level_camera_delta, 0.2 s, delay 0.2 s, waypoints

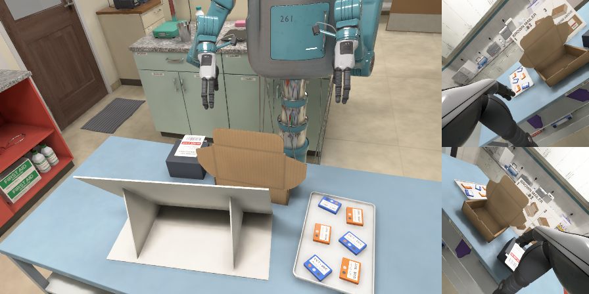R -78 476 879, 0 100 0, -18 0 -98, 96, tips 15 -12 123, 21 106 124, 4 106 125. L 305 450 799, 0 100 0, 18 0 98, 96, tips 15 12 123, 21 -106 124, 4 -106 125. Base. Camera 676, -7 62 78, 99 11 0

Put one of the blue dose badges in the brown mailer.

R501500499500500500500 L501500499500500500500 B525535414
